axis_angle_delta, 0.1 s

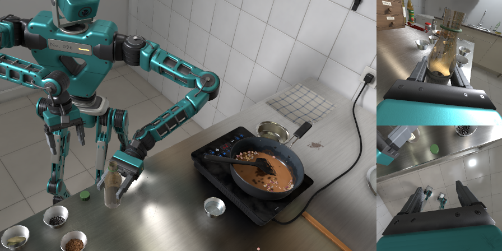R 440 89 1010, 18 14 -97, 63 -78 0, 80. L 552 248 964, 93 -33 -18, -34 -94 1, 54. Camera 1230 404 1838, -76 4 -65, -6 99 14

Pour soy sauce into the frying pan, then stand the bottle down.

right position: 0.0 0.0 0.0
left position: 0.0 0.0 -0.4; rotation: -0.51 -0.29 0.81 0.2; gripper: 4.9
